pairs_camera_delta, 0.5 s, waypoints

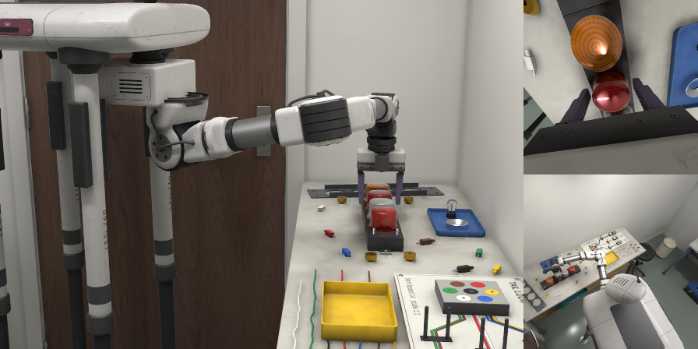R 286 58 1747, 1 97 23, 100 2 -9, 76. Base. Camera 1389, 0 -97 -24

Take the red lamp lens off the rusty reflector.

position x=+0 y=+0 z=-2 rotation rx=-0.5 ry=-0.2 rz=+0.5 grip=-22
